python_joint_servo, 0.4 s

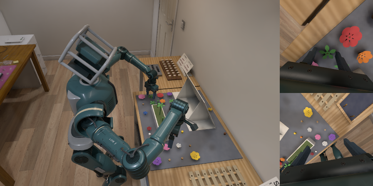R joints 112 58 -96 105 -75 99 -103, 432 -278 246, 0 0 -100, -50 -87 0, 110. L joints 88 59 -107 104 -95 72 -99, 439 298 25, 0 0 -100, 59 -81 0, 61. Torso joints 383. Base. Camera 174 -807 1000, 12 76 -64, 99 -14 2
right.servo_j([1.950, 1.018, -1.677, 1.833, -1.316, 1.730, -1.792])
right.gripper.move(0.110)
left.servo_j([1.540, 1.037, -1.868, 1.807, -1.665, 1.261, -1.724])
left.gripper.move(0.061)
torso.move(0.383)
base.move(0.000, 0.000, 0.000)

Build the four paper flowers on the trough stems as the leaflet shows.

left.servo_j([1.538, 1.042, -1.865, 1.808, -1.661, 1.254, -1.731])
left.gripper.move(0.046)
